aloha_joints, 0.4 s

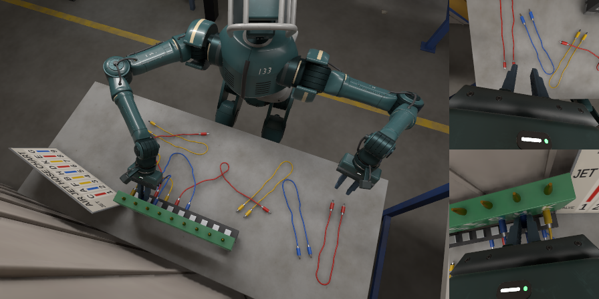R joints 101 39 -106 90 -112 61 60, 629 -201 959, 58 -1 -81, -1 -100 1, 13. L joints 142 96 -117 119 -87 95 13, 373 428 1039, 34 -5 -94, -18 -98 -1, 28. Torso joints 350. Base. Camera 742 190 1935, -36 -18 -91, -37 93 -3
[2.475, 1.675, -2.034, 2.068, -1.526, 1.655, 0.234, 0.25, 1.770, 0.683, -1.848, 1.572, -1.951, 1.062, 1.042, 0.12, 0.350, 0.000, 0.000, 0.000]

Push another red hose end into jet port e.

[2.475, 1.674, -2.034, 2.068, -1.526, 1.655, 0.234, 0.25, 1.768, 0.683, -1.850, 1.576, -1.955, 1.061, 1.049, 0.25, 0.350, 0.000, 0.000, 0.000]
